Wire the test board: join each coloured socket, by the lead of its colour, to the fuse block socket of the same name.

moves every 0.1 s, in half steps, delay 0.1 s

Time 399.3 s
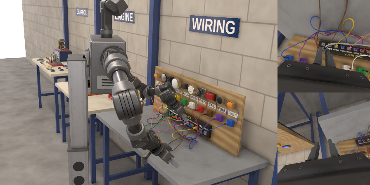C516 R550682588564571530457500590030e493587525 L580672711559577525460501592012e506640755

L537566508500488500500
L549576523
L559580533499498502500
L571574538
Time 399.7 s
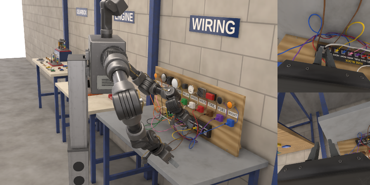C516 R550682588564571530457500590030e493587525 L589685713557576531452500588012e518629756

L574566535
L570550528e532466470
L558538520e523476462
L540526510
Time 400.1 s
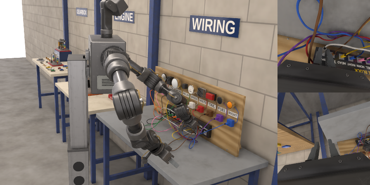C516 R550682588564571530457500590030e493587525 L603697720556577531452500588012e526620753

L523516504
L511508502
hold
hold
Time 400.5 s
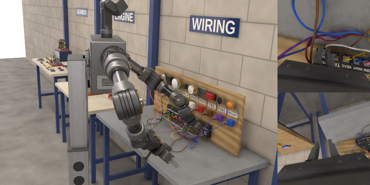C516 R550682588564571530457500590030e493587525 L608700722556577530452500588012e528618748

hold
L502500504
L506498510
L512494519
L515494521
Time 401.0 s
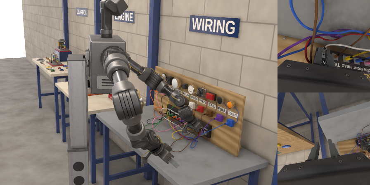C516 R550682588564571530457500590030e493587525 L608700723556577530452500588012e528618748

L519494518
L522496513
L523496512
L525496513
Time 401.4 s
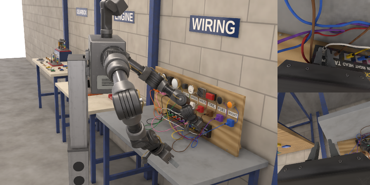C516 R550682588564571530457500590030e493587525 L612699726556577530452500588012e529617748

L525498513
L523498512500500496500
L522496511
hold
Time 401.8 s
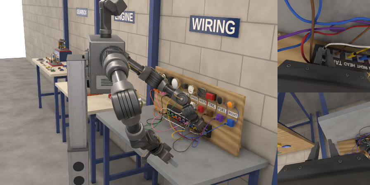C516 R549682588564570531457500590030e493587525 L613699727555578530452500588012e530616746

hold
L510498503
L498498499
L498498496
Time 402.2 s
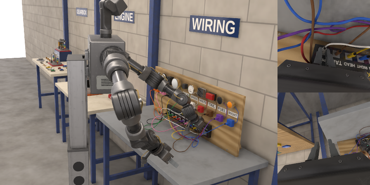C516 R550682588564571530457500590030e493587525 L613699727555578530452500588012e530616747

hold
hold
hold
hold
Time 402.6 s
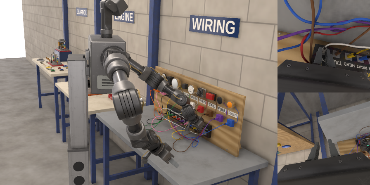C516 R550682588564571530457500590030e493587525 L613699727556577530452501588012e529617748

L498498496500500500518
hold
hold
hold
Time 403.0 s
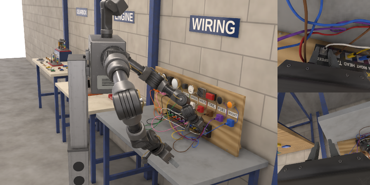C516 R550682588564571530457500590030e493587525 L612699726556577530452501588030e529617748

hold
L501502503
L499498502
L494492499
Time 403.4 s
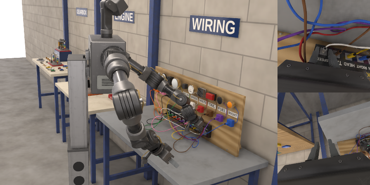C516 R550682588564571530457500590030e493587525 L612699726556577530452501588030e529617748

L485484491
L472474485e500496528
L456464476
L444452469
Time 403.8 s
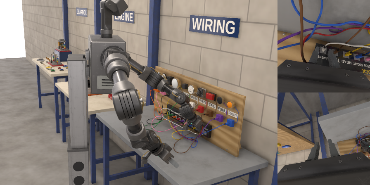C516 R550682588564571530457500590030e493587525 L608695724557577530452501588030e529617752

L429448460
L421444457
L421442457
L431436463
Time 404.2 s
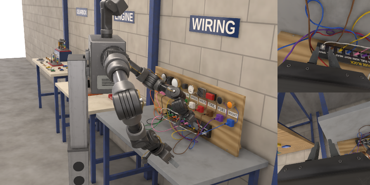C516 R550682588564571530457500590030e493587525 L595685716557577530452501588030e525621757

L442436468
L447444471
L450460475e443558443
L453478477
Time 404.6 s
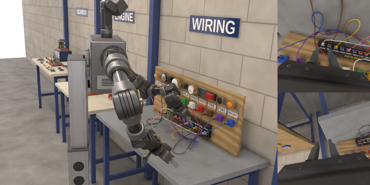C516 R550682588564571530457500590030e493587525 L583673710557577530452501588030e513634752

L461494479
L470504484
L480508490
hold
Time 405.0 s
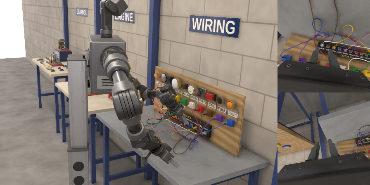C516 R550682588564571530457500590030e493587525 L576672707556577530452501588030e506641745

hold
hold
hold
hold
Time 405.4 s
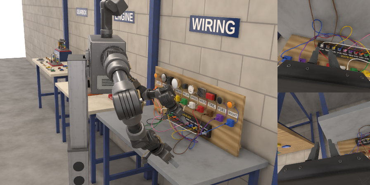C516 R550682588564571530457500590030e493587525 L575672706556577530452501588030e505641745

hold
hold
hold
hold
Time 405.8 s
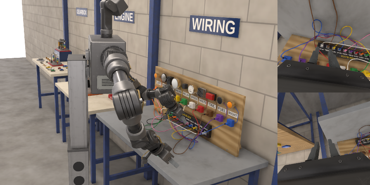C516 R550682588564571530457500590030e493587525 L576672706556577530452501588030e505641745

done
